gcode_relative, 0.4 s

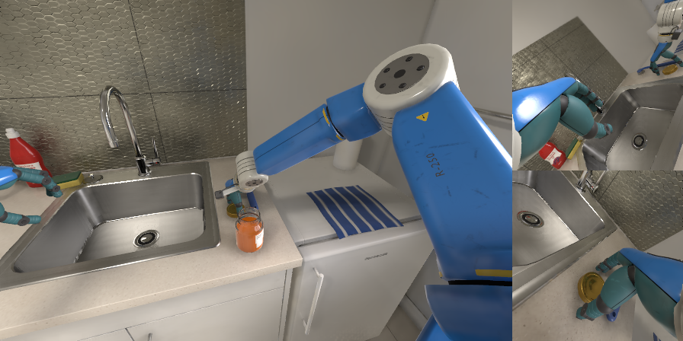R 650 -152 74, 0 0 -100, 100 5 0, 88, tips 15 -3 124, 21 96 127, 4 103 125. L 588 249 249, 41 -29 -87, -71 50 -50, 40, tips 15 -19 125, 21 -74 126, 4 -74 125. Base. Camera 138 -30 514, 81 -31 -50, -35 -94 0

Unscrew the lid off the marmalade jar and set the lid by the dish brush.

T1 G91 G1 X0.2 Y0.3 Z8.6 A0.0 B0.0 C0.0 S77.6
T1 M100 (thumb) 0.3 12.4 0.7
T1 M100 (index) -0.3 -4.4 1.3
T1 M100 (middle) 0.0 -3.4 0.1
T2 G91 G1 X0.0 Y0.0 Z0.0 A0.0 B0.0 C0.0 S40.1
